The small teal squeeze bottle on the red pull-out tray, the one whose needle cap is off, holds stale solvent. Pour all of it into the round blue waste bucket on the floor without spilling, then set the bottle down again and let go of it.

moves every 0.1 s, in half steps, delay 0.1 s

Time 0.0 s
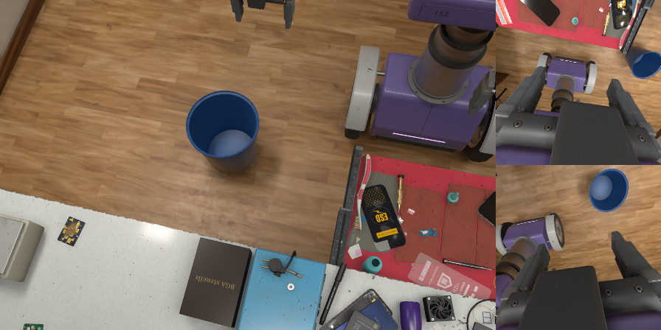C569 R489696402500600500403500524094e540602444 L590680335500600500403500524094e643608387

hold
R502500496498500500500 L502500500
R506500490494500502500 L504500500
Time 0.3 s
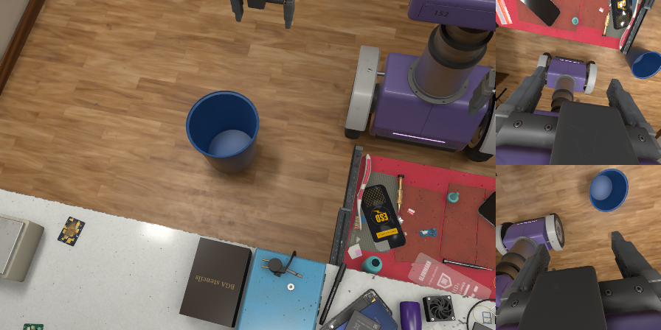C569 R489696402500600500403500524094e540602444 L590681335500600500403500524094e643608387

R513500477488500502500 L508500498
R520500461480500505500 L514500495
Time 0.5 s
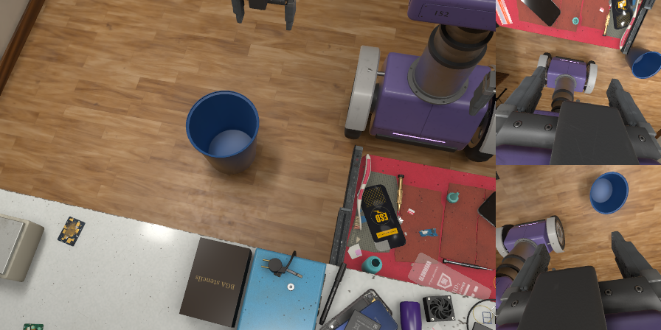C569 R489696400499600497403500524094e540602445 L591681335500600500403500524094e643608387

R528500447474500507500 L520500495
R535500434468500507500 L526500495
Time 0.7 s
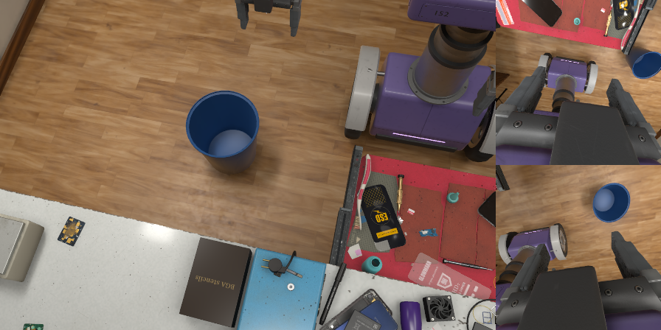C569 R492696395497599489403500524094e541601446 L592681334500600500403500524094e644607387

R539500424466500507500 L530500493
R541498420464500507500 L530500491
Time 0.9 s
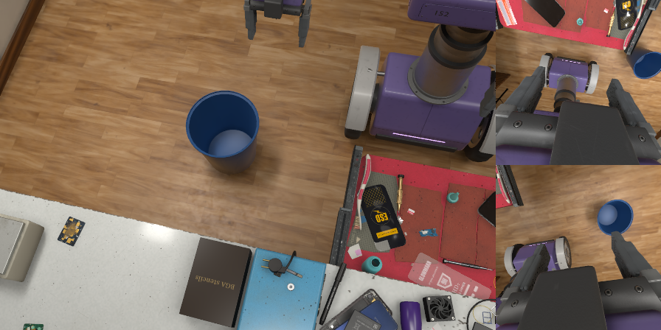C569 R496696388494597477403500524094e543600447 L595681334500600500403500524094e645607387

R547498416464500507500 L530500493
R548498412464500509500 L530500493
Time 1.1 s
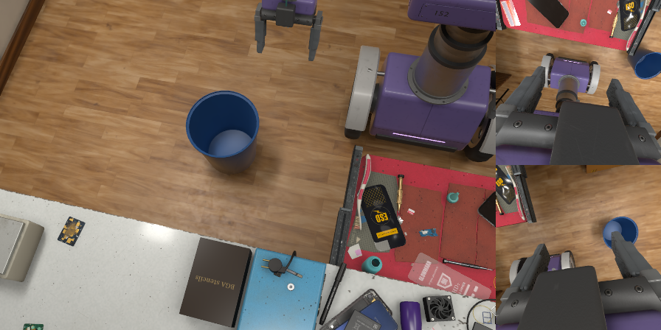C569 R501696379491593464403500524094e544599448 L598681333500600500403500524094e648606387

R552498408466500509500 L530500493
R552498406468500507500 L530500493
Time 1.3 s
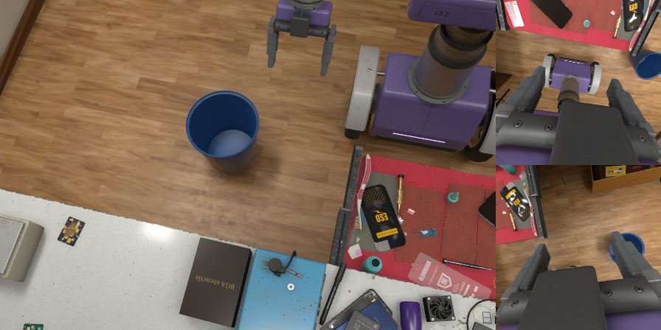C569 R506696369488587452403500524094e545599447 L602680332500600500403500524094e650605387

R554498406470500507500 L530500493
R554496408472500507500 L530500493
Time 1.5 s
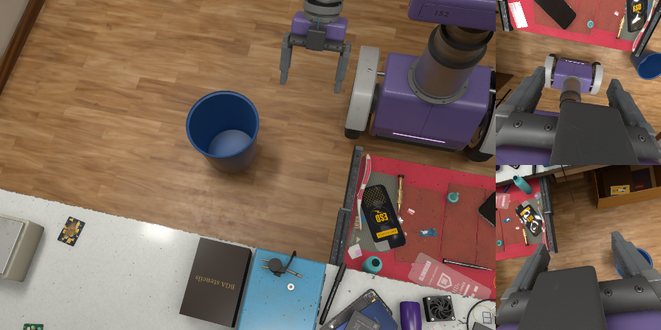C569 R512696359486581443403500524094e544599445 L605680331500600500403500524094e652605387

R556496408474500505500 L528500493
R554498408478500505500 L528500493
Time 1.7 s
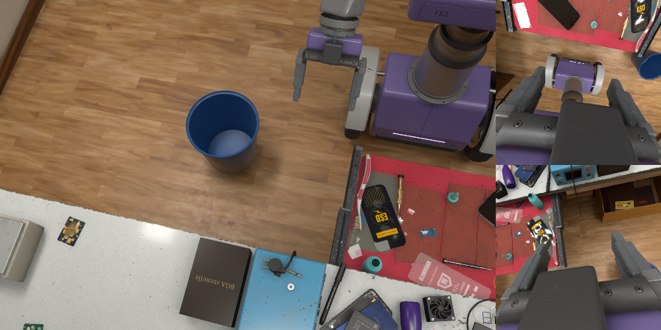C569 R518695348484574435403500524094e544600441 L608681331500600500403500524094e654604387

R554500408480500505500 L526500493
R554498408482500505500 L522500495
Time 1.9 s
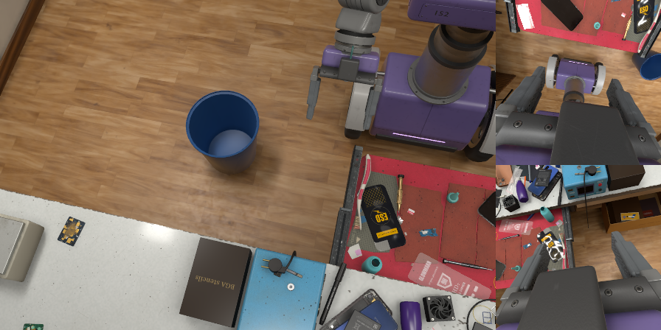C569 R524695338482568429403500524094e544602434 L611681330500600500403500524094e655604387

R554498410486500503500 L514500497
R554500412488500502500 L508500498
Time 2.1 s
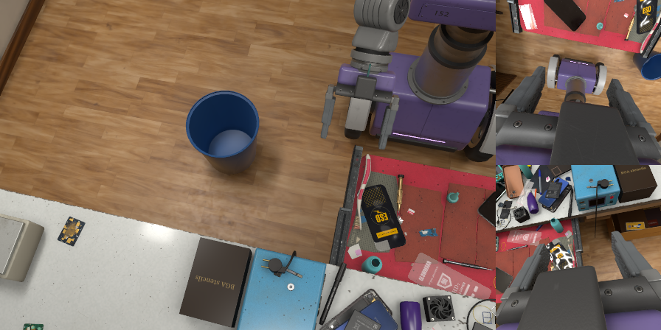C569 R530695328481564425403500524094e545604426 L613681329500600500403500524094e657603388

R554500412490500502500 L504500498
R554500412492500502500
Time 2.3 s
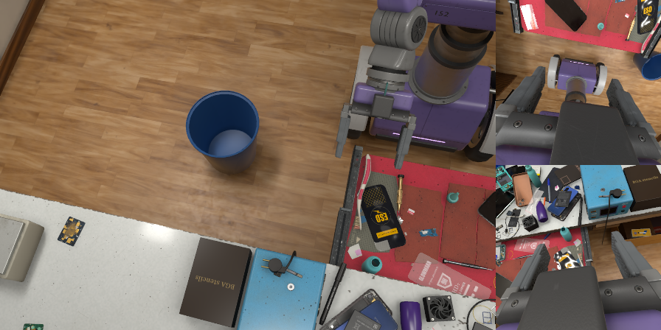C569 R536695318481560423403500524094e548606419 L614681329500600500403500524094e657603388

R553500418
R545500430496500500500
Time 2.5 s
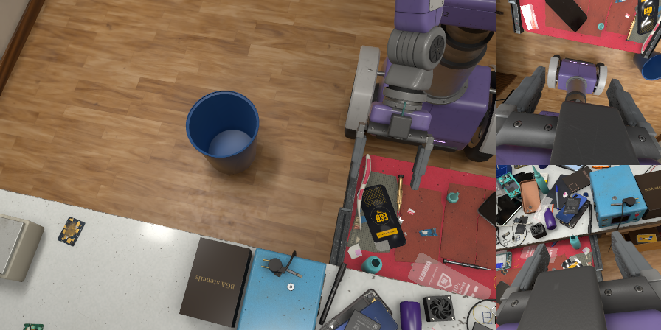C569 R542695309480558421403500524094e552608411 L614681329500600500403500524094e657603388

R534500449
R521500467 L500500500
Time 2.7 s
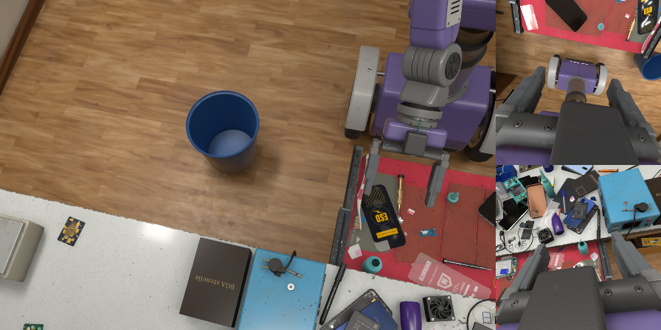C569 R546695301481557420403500524094e557610405 L614681329500600500403500524094e657603388

R511500484
R504500494
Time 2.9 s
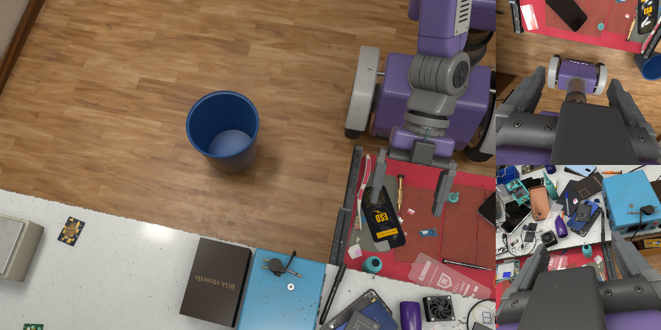C569 R548695299480557420403500524094e559612402 L614681329500600500403500524094e657603388

hold
hold
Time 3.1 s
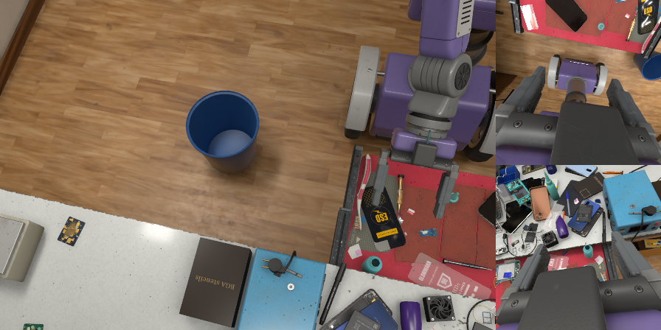C569 R548695298481557420403500524094e560612401 L614681329500600500403500524094e657603388

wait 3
R500508500e498508500 L500506500e500506500
R500518500e498518500 L500518500e500518500
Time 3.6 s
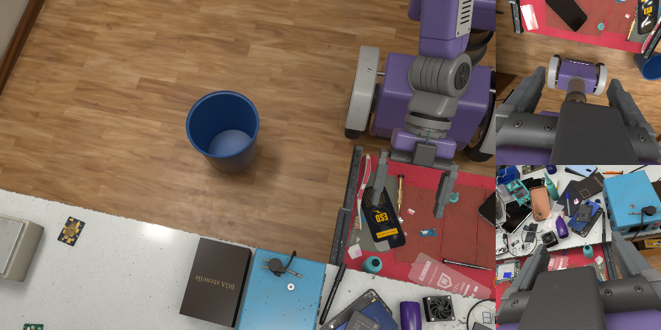C569 R548695298481557420403500524094e560612401 L614681329500600500403500524094e657603388

R500530500e500530502 L500530500e500530500
R500540500e500538500 L500540500e500538500
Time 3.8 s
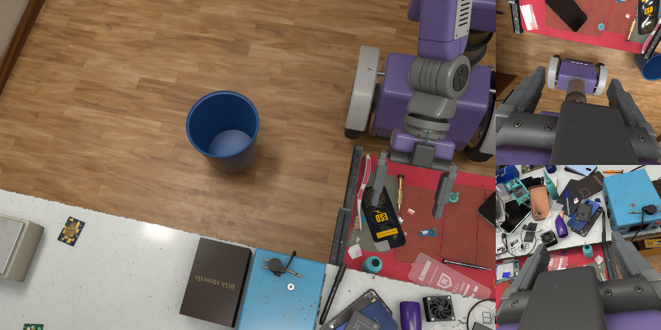C569 R548697298480557420403500524094e560614401 L614682329500600500403500524094e657605388

R500548500e496544498 L500548500e500542498
R500550500e496546496 L500550500e500542498
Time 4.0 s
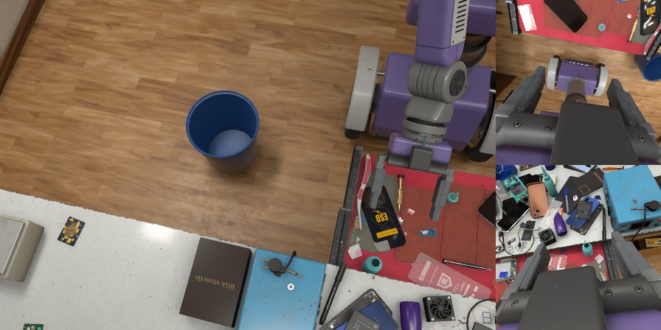C569 R548702298481557420403500524094e560618401 L614687329500600500403500524094e657609387

R502546500e498542498 L500544500e500540500
R500542500e500540500 L502540500e500540500
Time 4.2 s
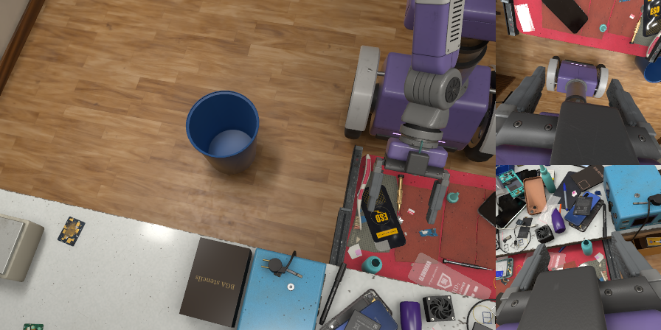C569 R548707298481557420403500524094e559623401 L614693329500600500403500524094e657614387

R500540500e500540500 L500540500e500540500
R500538500e500538502 L500538500e500540500
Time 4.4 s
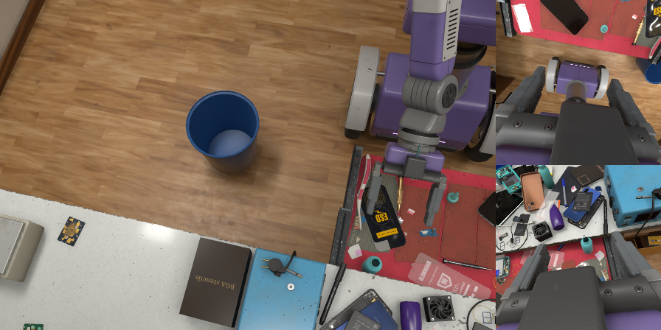C569 R548712298481557420403500524094e559628400 L614697329500600500403500524094e657618387

R500538500e500538502 L500540500e500540500
R500540500e500540500 L500540500e500540500
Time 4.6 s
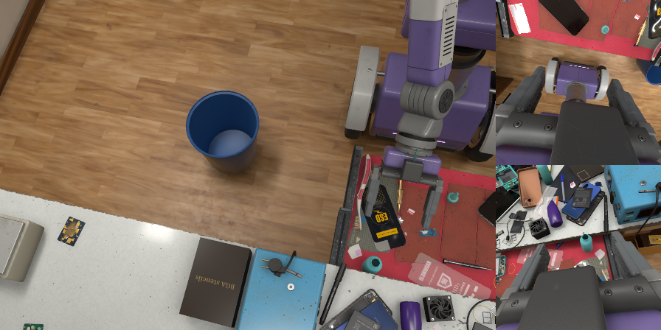C569 R548716298481557420403500524094e559632401 L614701329500600500403500524094e657623387

R500538500e500540500 L500538500e500540500
R498538500e500540502 L500538500e500540502
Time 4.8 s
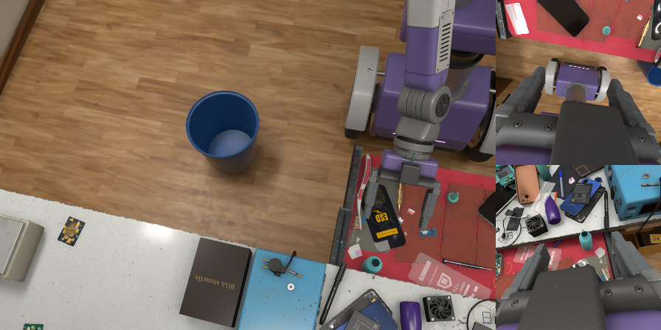C569 R548721298481557420403500524094e559637401 L614706329500600500403500524094e657627387

R500542500e500542500 L500542500e500542500
R500542500e502540500 L500540500e500542500
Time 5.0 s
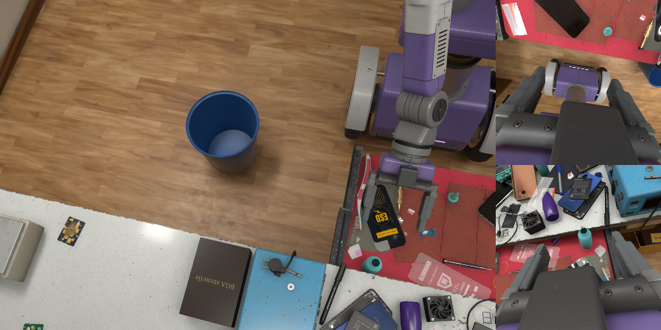C569 R548725298481557420403500524094e559641401 L614710329500600500403500524094e657631387

R500540500e502540500 L500540500e500540500
R500538500e500540502 L500540500e500540500
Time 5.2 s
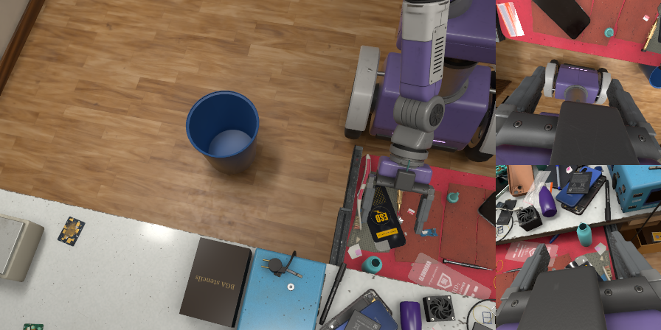C569 R548730298481557420403500524094e559646401 L614715329500600500403500524094e657636387

R500540500e500540500 L500542500e500540500
R500538500e500538502 L500538500e500540500
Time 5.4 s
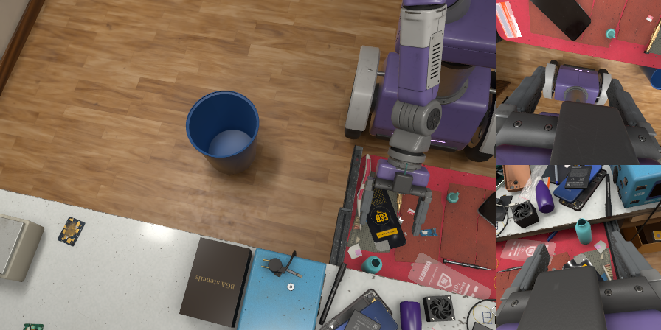C569 R548734298481557420403500524094e559650401 L614719329500600500403500524094e657641387

R500528500e504534506 L500528500e502538504
R500516500e504522506 L500514500e502526504
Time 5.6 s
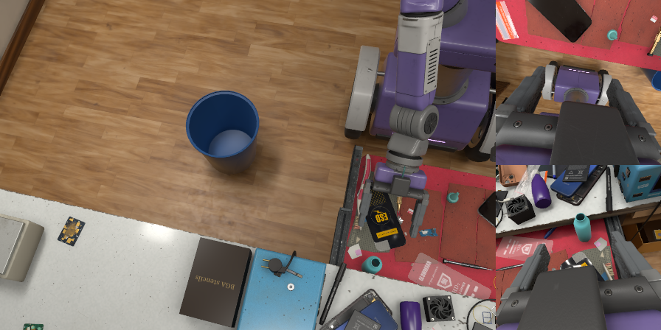C569 R548738298481557420403500524094e559654401 L614724329500600500403500524094e657645387

hold
hold
